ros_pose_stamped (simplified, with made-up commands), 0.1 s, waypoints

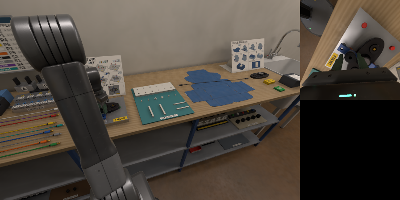R 533 -37 96, 0 0 -100, 87 49 0, 43. Camera -92 -38 627, 69 -35 -63, -45 -89 0
pose: {position: {x: 0.5326, y: -0.0365, z: 0.0961}, orientation: {x: -0.505, y: -0.863, z: 0.000, w: 0.000}}
gripper: {position: 0.0427}

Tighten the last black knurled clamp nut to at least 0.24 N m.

pose: {position: {x: 0.5326, y: -0.0361, z: 0.0962}, orientation: {x: -0.369, y: -0.929, z: 0.000, w: 0.001}}
gripper: {position: 0.0437}
